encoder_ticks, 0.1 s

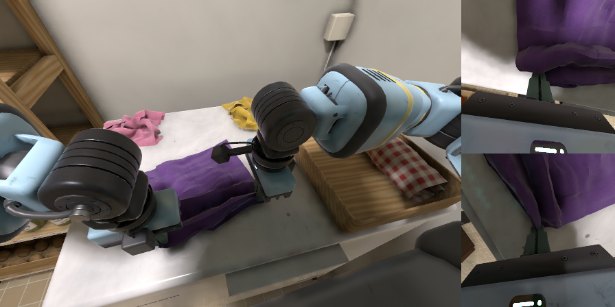R joints 119 41 -84 128 90 -93 -3, 397 -138 29, 2 2 -100, 100 -1 2, 2. L joints 132 28 -98 129 -86 81 -80, 359 76 28, 2 -1 -100, 0 -100 1, 2. Torso joints 342. Base. Camera 212 -21 391, 65 -18 -74, -26 -96 0
3397,2510,1091,3501,3068,986,2019,2,3553,2370,933,3519,1070,2973,1138,2,342,0,0,2048

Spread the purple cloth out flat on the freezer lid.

3389,2517,1087,3526,3063,986,2043,0,3549,2366,924,3543,1066,2971,1165,0,340,0,0,2048
